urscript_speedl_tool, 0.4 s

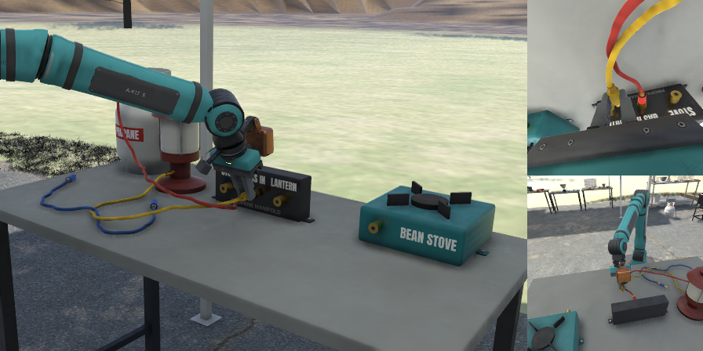R -29 434 1385, 24 91 35, -81 -1 59, 16. Base. Camera 521, 1 27 96, 100 -3 0

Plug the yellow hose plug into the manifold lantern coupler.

speedl(in_tool([-0.029, -0.044, 0.079, 0.00, 0.00, 0.00]), a=5)
rq_move(255)
set_base([0.000, 0.000, 0.000])
